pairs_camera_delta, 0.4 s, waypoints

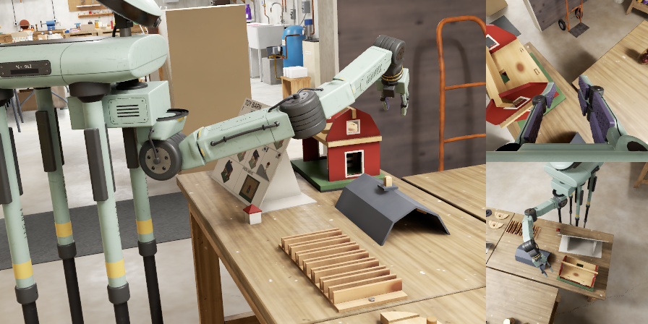R 456 -168 1874, 26 54 80, 91 15 -40, 40. Base. Camera 614, -7 -96 -26

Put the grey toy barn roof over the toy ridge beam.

position x=+7 y=+48 z=-73 rotation rx=-4.2 ry=+15.9 rz=+7.7 | base forward=+0 left=+0 turn_left=+0.0
